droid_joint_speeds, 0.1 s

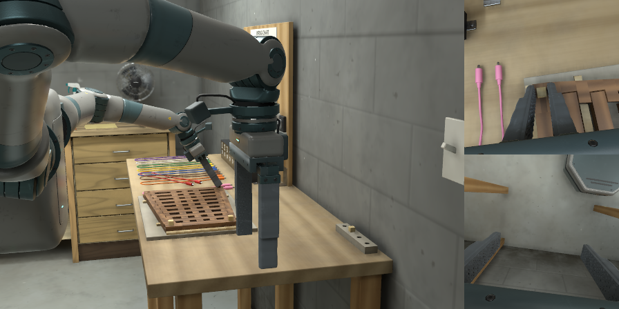R joints -12 121 18 123 -62 78 -142, 429 -422 264, 0 0 -100, 0 100 0, 128. L joints 97 81 -115 63 -66 46 -27, 596 799 52, 51 0 -86, 0 -100 0, 20. Torso joints 709. Base. Camera 235 -1193 550, 20 96 -19, 98 -21 -1

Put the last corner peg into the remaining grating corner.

[0.00, 0.00, 0.00, 0.00, 0.00, 0.00, 0.00, 0.00, 0.19, 0.04, 0.06, 0.11, -0.23, 0.18, 0.19, 0.85, 0.000, 0.000, 0.000, 0.00]
